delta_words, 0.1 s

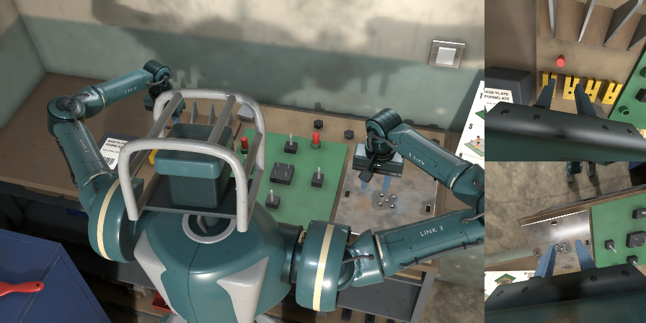R 224 1061 813, 0 100 1, -96 -1 30, 38. L -324 1160 1156, 0 100 0, 93 0 -38, 37. Base. Camera 1280, -7 76 65, 100 9 0

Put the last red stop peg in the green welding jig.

R right 0 tipaway 0 L left 3 down 12 away 20 ccw 19
